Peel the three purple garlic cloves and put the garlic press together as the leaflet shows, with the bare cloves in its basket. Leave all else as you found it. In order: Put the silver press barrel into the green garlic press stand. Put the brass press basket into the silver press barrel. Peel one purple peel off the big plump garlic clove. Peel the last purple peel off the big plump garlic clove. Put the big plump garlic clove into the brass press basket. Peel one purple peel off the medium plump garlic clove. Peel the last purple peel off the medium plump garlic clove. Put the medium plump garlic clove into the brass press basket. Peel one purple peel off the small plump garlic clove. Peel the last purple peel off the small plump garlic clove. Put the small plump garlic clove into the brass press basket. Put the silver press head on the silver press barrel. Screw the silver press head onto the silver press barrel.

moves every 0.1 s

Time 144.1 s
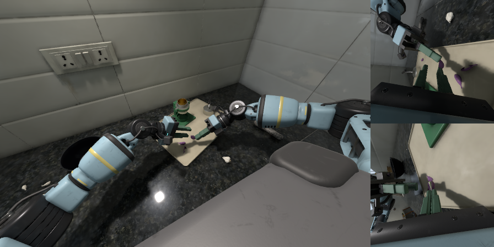C544 R516616344422559479551579533000e617557313 L505607345579548538464587466023e423584258 E473545

R498495500483501507500e493507504 L497504495494484499500
R498495500483501507500 L497504494494485499500
R498495501484501506500 L497504494494485498500
R498497501486501505500 L497505495494485498500
R498498500489501504500 L499505496495486499500
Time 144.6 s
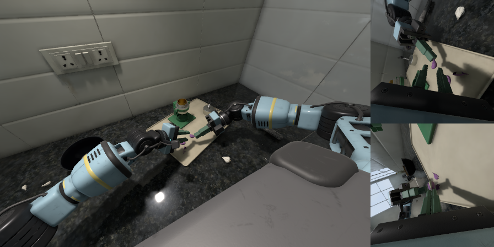C544 R515613344416542465542591507000e613561315 L503610342567551554478583448023e417586254 E473545

R499498500 L502506501496490499500
L505507504498494499500
R500500500500500500500 L504505504
hold
hold
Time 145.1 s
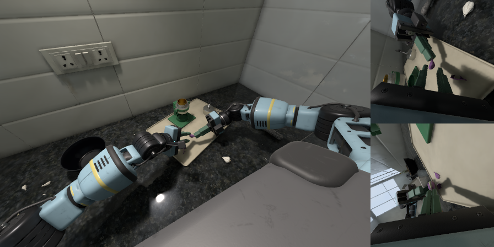C544 R514612345415538464540592502000e613562315 L504612343561552559485581444023e420589253 E473545

hold
L501501501496501503500
L501501502493502506500
L502501504490504508500
L502502504488505510500
L501500504487505511500
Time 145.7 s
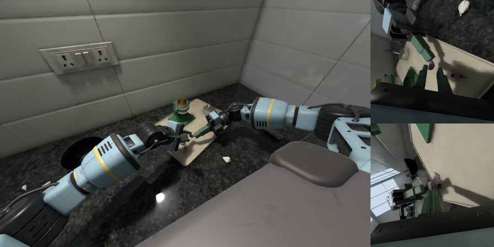C544 R514613344415538464540591502000e613562316 L505613344558566548473570434023e423581260 E473545

L501500503487505510500
L501500503487505510500
L501500504488505510500
L501500503490504508500
L501500502493503506500
